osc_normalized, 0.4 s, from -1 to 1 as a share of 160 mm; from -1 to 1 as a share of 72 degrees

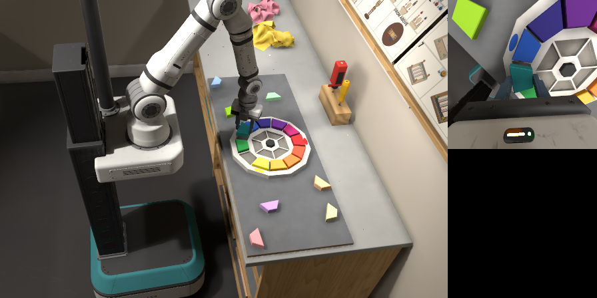R 433 70 78, 0 -1 -100, 85 -53 1, 44. Base. Camera 26 -1119 1311, 18 65 -74, 98 -20 6

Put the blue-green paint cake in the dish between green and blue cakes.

[-0.006, -0.008, -0.072, 0.001, 0.000, -0.003, 0.37, 0.000, 0.000, 0.000]
